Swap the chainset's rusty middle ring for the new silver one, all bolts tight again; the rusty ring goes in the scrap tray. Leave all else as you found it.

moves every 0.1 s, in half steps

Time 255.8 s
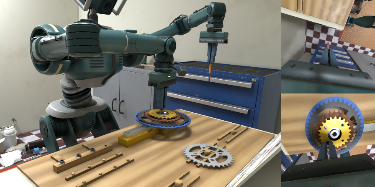C514 R520563454500600500449500414008e464505405 L578525512500600500424500565004e555484582

R504502500500376498500
R504500500500376500500
R504500502500376500500
R504500502500376498500
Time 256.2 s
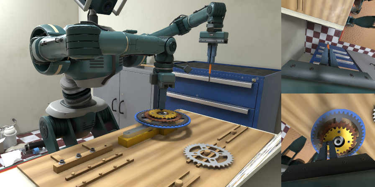C514 R520563454499600500535500406008e464506405 L578525512500600500424500565004e555485582

R504500502500376498500
R504500504500376498500
R504500504500376500500
R504500504502376500500
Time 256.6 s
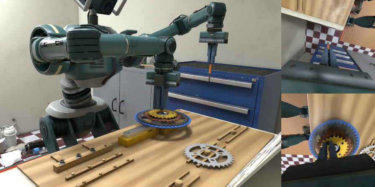C514 R520563454499600499595500468008e465508404 L578525512500600500424500565004e555485582

R502502504502376500500
R502502506502376500500
R502502506502376500500
R500502506502374500500
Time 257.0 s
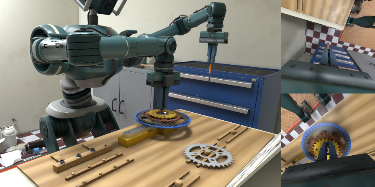C514 R521563454500600500584500554008e465510404 L578525512500600500424500565004e555485582

R500502504500374500500e500500500
R500502504500376500500
R500502504500376502500
R498502502500376502500
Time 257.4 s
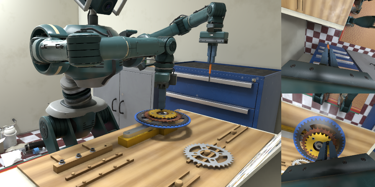C514 R521563454500600500510500599008e465510404 L578525512500600500424500565004e555485582

R498502502500376502500
R498502502500384500500
R498502502500426500500
hold
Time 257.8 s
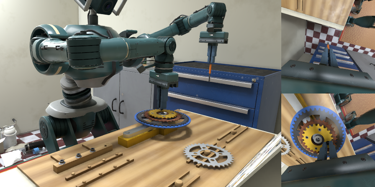C514 R521563455501600500447500585008e465511404 L578525512500600500424500565004e555485582

R500502500500496502500
hold
R500502500500500500500
R498500500
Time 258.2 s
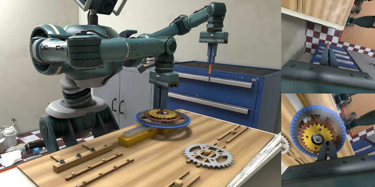C514 R521563454500600500446500584008e465511404 L578525512500600500424500565004e555485582

R498496500
R500492500
R500500500
hold
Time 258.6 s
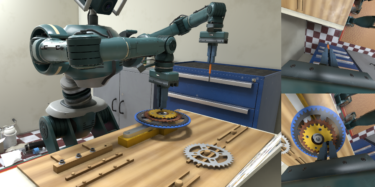C514 R521563454500600500446500584008e465511404 L578525512500600500424500565004e555485582

hold
hold
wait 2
R500500500500500500510
R500500500500500500506
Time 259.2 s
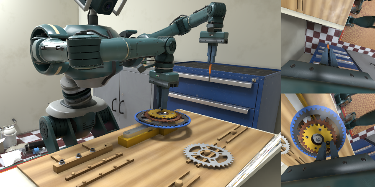C514 R521563454500600500446500584018e465511404 L578525512500600500424500565004e555485582

hold
hold
R500502500
hold
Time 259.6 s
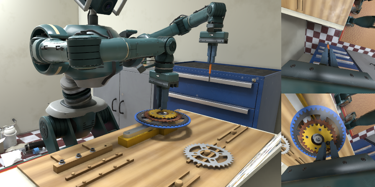C514 R521563454500600500446500584014e465511404 L578525512500600500424500565004e555485582

R500502500
R500502500
hold
hold
hold
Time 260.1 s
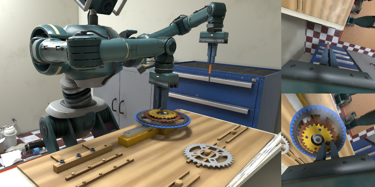C514 R521563454500600500446500584014e465512404 L578525512500600500424500565004e555485582

R500500500500550500500
R500500500500600500500
R500500500500622500500
R500500500500622500500
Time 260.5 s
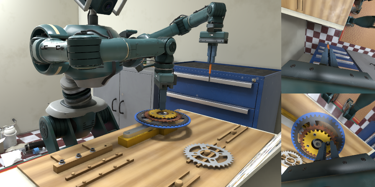C514 R521563454500600500500500600014e465511404 L578525512500600500424500565004e555485582

R500500500500624500500
R500498500500624500500
R500500500502624500500
R500500500502624498500
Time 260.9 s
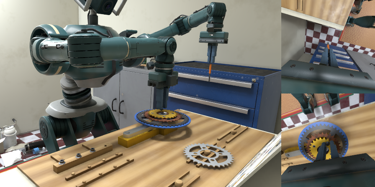C514 R521563454500600500578500563014e465511404 L578525512500600500424500565004e555485582

R498500500500624500500
R498500500500624500500
R500500500500624500500
R500500500500616500500e498486500
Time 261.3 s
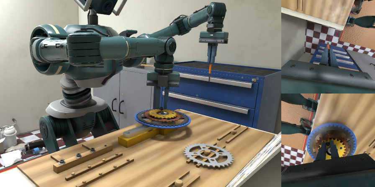C514 R520563454500600500598500478014e465510404 L578525512500600500424500565004e555485582

R500500500500574500500
R502500500500530500500
R500500500
hold
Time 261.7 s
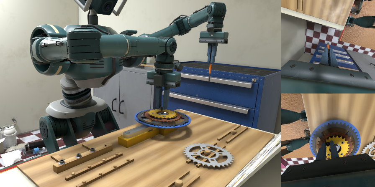C514 R521563454500600500585500447014e465508405 L578525512500600500424500565004e555485582

hold
hold
R500500500500450500486
R500500500500400500500
R500500500500378500500
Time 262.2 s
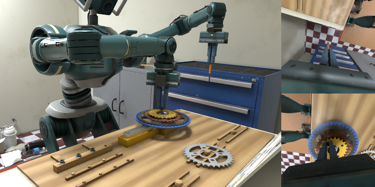C514 R521563454500600500598500479008e465509404 L578525512500600500424500565004e555485582

R500500500500376500500
R500500500500376500500
R502500500500376500500
R502500500500376500500
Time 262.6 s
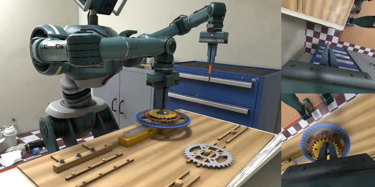C514 R520563454500600500578500563008e465511404 L578525512500600500424500565004e555485582

R502500500500376500500
R502500500500376500500
R502500500500376500500
R502500502500376498500
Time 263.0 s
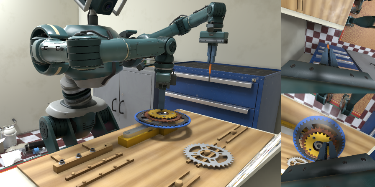C514 R520563454499600500499500600008e465512404 L578525512500600500424500565004e555485582

R502500502500384498500e500498500
R502500502500426500500
R502500502500470500500
hold
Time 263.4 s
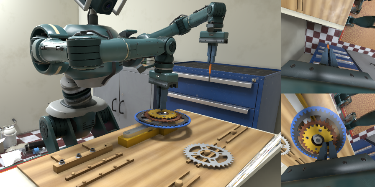C514 R520563454500600500446500584008e465512404 L578525512500600500424500565004e555484582

hold
hold
R502496502
R502492502
R502488502
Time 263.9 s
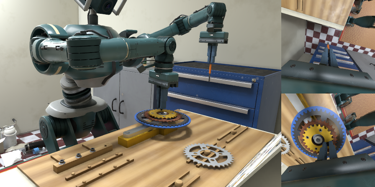C514 R520562454500600500446500584008e465511404 L578525512500600500424500565004e555485582

R502488502
R502490502
hold
hold
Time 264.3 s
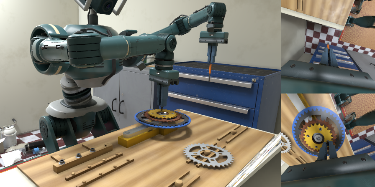C514 R521561454500600500446500584008e465510404 L578525512500600500424500565004e555484582

hold
R482488478500548500500
R464478456500596500500
R451482436502620500500
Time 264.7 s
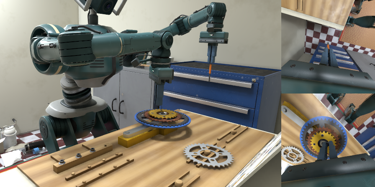C514 R516558449500600500487500599008e461509401 L578525512500600500424500565004e555485582

R445494427502620500500
R441498423500620500500
R439500423500620500500e410492461
R439500423500618502500e414494469
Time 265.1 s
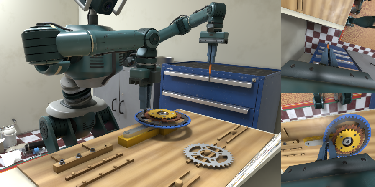C514 R503558432501600500567499574008e443508392 L578525512500600500424500565004e555485582

R441500423500618502500e414494475
R441500425500618500500
R441500423500620500500
R439500423502620500500
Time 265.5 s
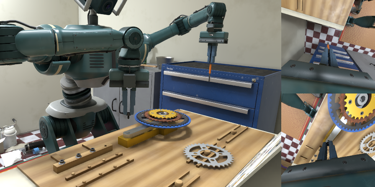C514 R491558416500600500600500497008e424508387 L578525512500600500424500565004e555485582

R441502425502620500500
R445506429500618500500
R451518438500618502500e432504503
R466544458500620502500e458508504
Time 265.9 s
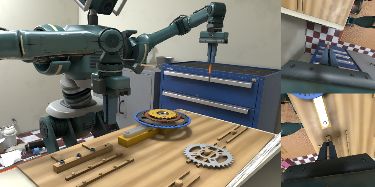C514 R480560402500600501562500422008e408510387 L578525512500600500424500565004e555485582

R486564480500610500500
R496554494500570500500
R498528498498528500500
R500508500
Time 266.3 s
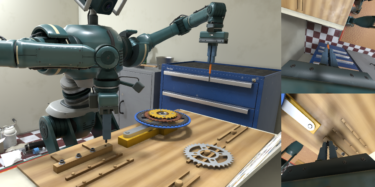C514 R479569401500600500524500403008e405513387 L578525512500600500424500565004e555485582

hold
hold
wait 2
R504504502
R506510502
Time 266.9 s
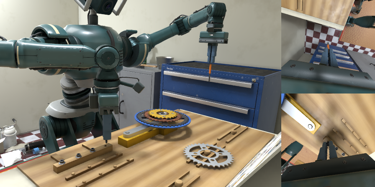C514 R479570401500600500524500403008e405513387 L578525512500600500424500565004e555485582

R504512502
R500508500
R496504500
hold
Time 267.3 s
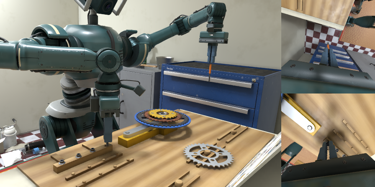C514 R479572401500600500524500403008e406514387 L578525512500600500424500565004e555485582

R496500498
hold
R500500500
hold
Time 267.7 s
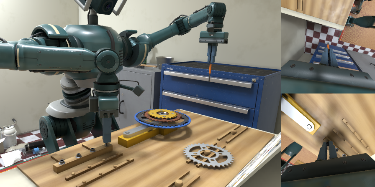C514 R479572401500600500524500403008e405514387 L578525512500600500424500565004e555485582

R502500500
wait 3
R500502500
R500504500
R500508500
R500510500
R500500500
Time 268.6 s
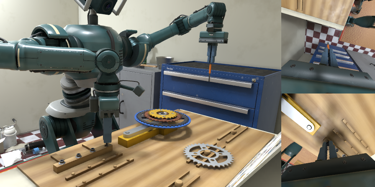C514 R479572401500600499524499403008e406514387 L578525512500600500424500565004e555485582

hold
hold
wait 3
R498502500
R496502502
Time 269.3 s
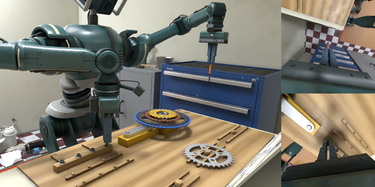C514 R479572401500600500525500403008e405514387 L578525512500600500424500565004e555485582

hold
R496502502
R498502500
R500502500
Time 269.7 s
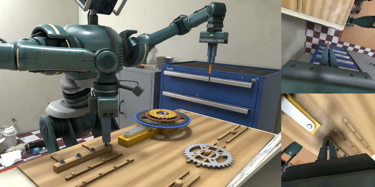C514 R478572402500600500525500403008e405514387 L578525512500600500424500565004e555485582

R504500500
R504500498
R502500498
R500500498
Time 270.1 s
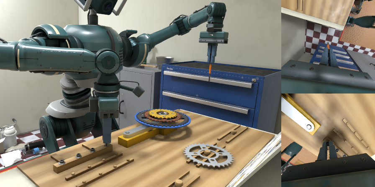C514 R479572401500600500524500403008e405514387 L578525512500600500424500565004e555485582

hold
R500500500
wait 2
R500502500
R500504500
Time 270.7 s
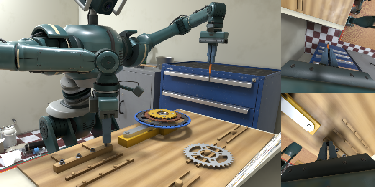C514 R479572401500600500525500403008e405514387 L578525512500600500424500565004e555485582

R500508500
R500510500
R500510500
R500508500
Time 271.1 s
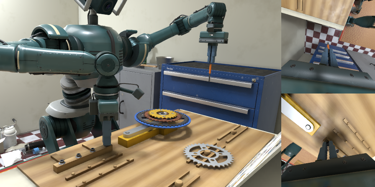C514 R479574401500600500524500403008e405515387 L578525512500600500424500565004e555485582

R500506500
hold
hold
hold
R500500500500500500511
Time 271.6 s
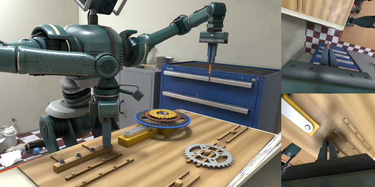C514 R479575401500600500525500403008e405515387 L578525512500600500424500565004e555485582

hold
hold
hold
R500490500
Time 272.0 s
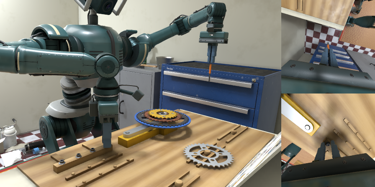C514 R479575401500600500525500403019e405515387 L578525512500600500424500565004e555485582

R500472500
R500466500
hold
hold
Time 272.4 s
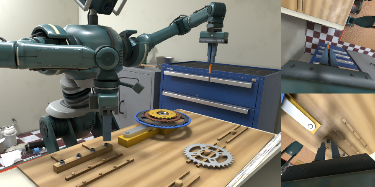C514 R479570401500600500525500403019e405513387 L578525512500600500424500565004e555485582

R500500500
hold
R506480506500492500540
R516444516500482500540
R534438536500474500540
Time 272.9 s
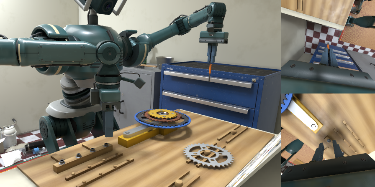C514 R480565403500600500530500405034e407512387 L578525512500600500424500565004e555485582

R555464559500472500540
R571494575500472500540e596488501
R577502579500472500540e602486507
R577502579500474500540
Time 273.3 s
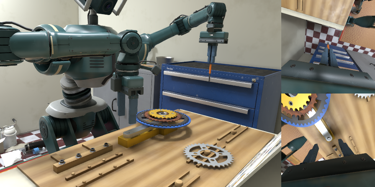C514 R494560417500600499549500413070e425508387 L578525512500600500424500565004e555485582

R575502579500474500540
R575504579502474500500
R575504579502474500500
R575502579500474500500
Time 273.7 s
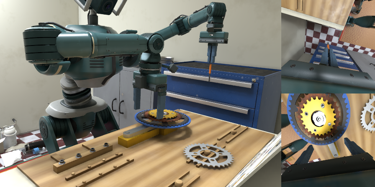C514 R509561433499600500565501424106e446508393 L578525512500600500424500565004e555485582

R575502579500474498500
R559504563500480498500
R528508530500490498500
R506508506
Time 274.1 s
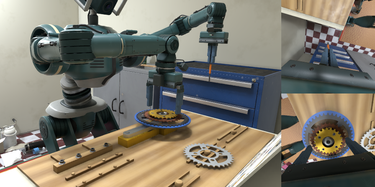C514 R521562446500600500575500433110e461508401 L578525512500600500424500565004e555485582

hold
hold
R500500500500500500500
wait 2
R500506498
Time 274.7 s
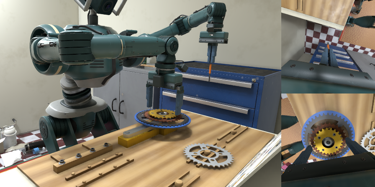C514 R521563446500600500575500434110e461509401 L578525512500600500424500565004e555485582

R500514498
R498518498
R498514500500502500500
R500508500
